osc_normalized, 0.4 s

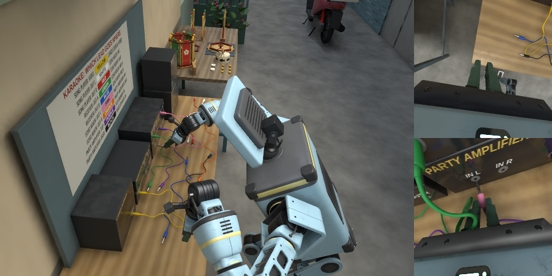R 620 -402 832, 64 -4 -76, -7 -100 -1, 13. L 405 326 1058, 23 0 -97, 1 -100 0, 12. Base. Camera 312 960 1934, 5 -80 -60, -99 -10 4

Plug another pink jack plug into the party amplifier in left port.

[0.074, 0.005, 0.004, 0.000, 0.000, 0.000, 1.00, 0.000, 0.000, 0.000, 0.000, 0.000, 0.000, 0.79, 0.000, 0.000, 0.000]
